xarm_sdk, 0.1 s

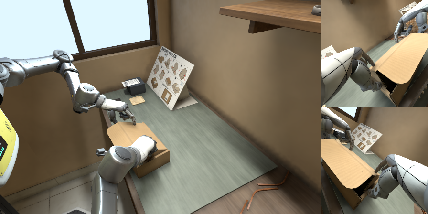R 537 -99 122, 17 30 -94, 82 48 30, 38, tips 13 15 134, 16 92 135, 7 47 81, -11 43 71. L 520 107 121, 20 -28 -94, -89 35 -29, 36, tips 13 -15 134, 16 -89 135, 7 -47 80, -11 -43 71. Base. Camera 417 -585 690, 31 76 -58, 91 -42 -6
right.set_servo_cartesian([537.5, -98.6, 121.6, 162.3, -9.8, 123.4])
right.set_gripper_position(313)
right.move_thumb(12.8, 14.8, 133.6)
right.move_index(16.2, 91.8, 135.1)
right.move_middle(7.1, 46.8, 80.5)
right.move_ring(-10.7, 43.1, 71.3)
left.set_servo_cartesian([520.4, 107.0, 121.2, -162.7, -10.2, -114.6])
left.set_gripper_position(297)
left.move_thumb(12.8, -15.5, 133.9)
left.move_index(16.4, -89.2, 135.3)
left.move_middle(7.2, -46.6, 80.0)
left.move_ring(-10.6, -43.3, 71.2)
base.move(0.0, 0.0, 0.0)

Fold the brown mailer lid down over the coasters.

right.set_servo_cartesian([532.5, -100.9, 120.0, 168.9, -7.8, 121.9])
right.set_gripper_position(293)
right.move_thumb(13.0, 14.4, 133.6)
right.move_index(16.1, 86.4, 135.1)
right.move_middle(7.4, 47.2, 80.4)
left.set_servo_cartesian([515.3, 106.6, 120.6, -168.9, -8.1, -113.1])
left.set_gripper_position(253)
left.move_thumb(12.8, -20.5, 133.9)
left.move_index(16.4, -82.2, 135.3)
left.move_middle(7.2, -46.6, 79.0)
left.move_ring(-10.6, -43.3, 70.2)
base.move(-0.1, 0.0, 0.0)
